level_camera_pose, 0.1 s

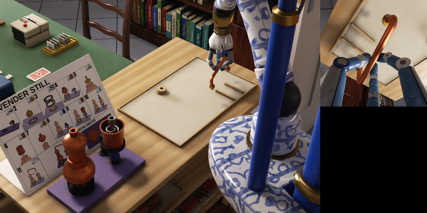R 218 1092 1589, -1 100 0, -86 -1 51, 12, tips 0 -15 146, 12 7 146, -12 7 147. Base. Camera 1221, 0 63 78, 100 0 0
R554773647499600500414499551012t500500500i500500500m500500500 B500500500

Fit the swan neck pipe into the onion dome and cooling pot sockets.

R547767639498600498414500552012t500501500i500500501
